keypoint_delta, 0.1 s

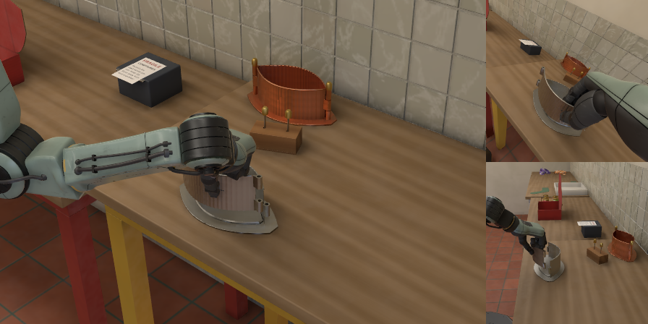R -75 826 1141, -12 97 21, 37 -16 92, 0, tips 19 47 148, 30 64 150, 8 64 150, -13 51 67. Camera 928, -2 56 83, 100 3 0

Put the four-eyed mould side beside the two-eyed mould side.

R500518500500499500500499500t500518493i498491496m499491496r500500500
